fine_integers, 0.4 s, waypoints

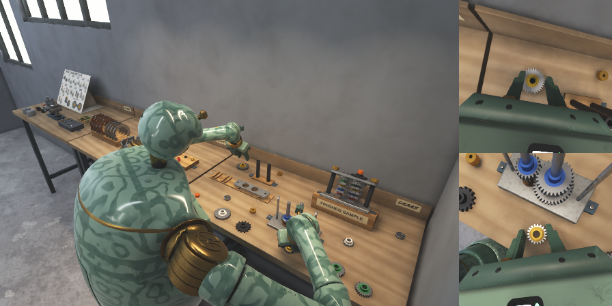R 468 -100 876, 24 44 -87, 88 -47 1, 41. L 614 451 913, 46 19 -87, 37 -93 -1, 41. Base. Camera -52 -618 1648, 42 76 -49, 87 -49 -2
46766,-10002,87626,-24027,-14502,-6539,4122,61376,45122,91344,-28890,-5554,-7604,4080,0,0,0

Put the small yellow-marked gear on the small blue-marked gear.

46755,-10028,87465,-24067,-14472,-6577,122,61382,45119,91342,-28891,-5555,-7603,4080,-7,-7,-1
